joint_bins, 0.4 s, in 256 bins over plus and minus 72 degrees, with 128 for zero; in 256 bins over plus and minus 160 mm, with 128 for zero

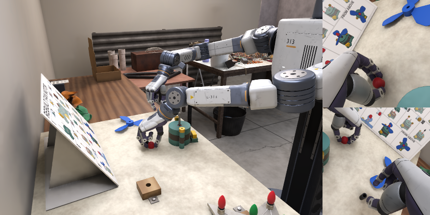R joints 57 64 -60 102 70 -55 24, 582 -295 80, -3 14 -99, 97 25 1, 14, tips 15 26 124, 15 67 126, 6 44 75, -10 40 66, -21 38 60. L joints 78 -2 -93 49 69 -45 23, 688 -114 15, 0 0 -100, -82 58 0, 17, tips 15 -31 124, 23 -63 125, 6 -63 125, -10 -40 61, -21 -39 55. Torso joints 662. Base. Camera 942 578 462, -36 -85 -38, -92 40 -2

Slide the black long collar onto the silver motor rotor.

128 128 128 128 128 128 128 36 128 128 128 128 128 128 128 128 128 128 128 128 128 128 128 129 129 128 129 128 127 128 6 128 127 128 128 128 128 128 128 128 128 128 126 127 128 126 128 128 128 128
